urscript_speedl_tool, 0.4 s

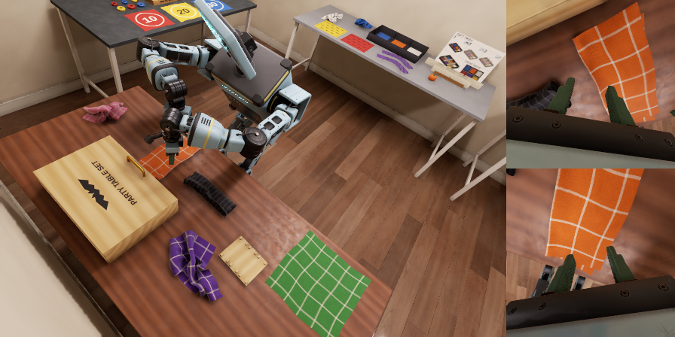R -174 903 925, 5 100 -5, -99 5 12, 50. L -179 901 754, -6 100 4, -27 -5 96, 50. Base. Camera 1005, 15 76 63, 98 -19 0

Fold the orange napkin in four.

speedl(in_tool([-0.005, 0.068, 0.015, 0.05, 0.05, -0.64]), a=5) # right
rq_move(139) # right
speedl(in_tool([-0.027, 0.015, 0.018, -0.04, 0.06, 0.65]), a=5) # left
rq_move(139) # left
set_base([0.000, 0.000, 0.000])
